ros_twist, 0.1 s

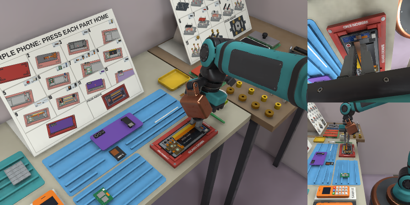R 428 -298 34, 9 24 -97, -93 36 0, 9. Camera 264 336 702, 32 -66 -68, -90 -44 0

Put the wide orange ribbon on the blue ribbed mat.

twist: {linear: {x: 0.188, y: -0.109, z: -0.003}, angular: {x: 0.00, y: 0.00, z: 0.00}}
gripper: {position: 0.008}
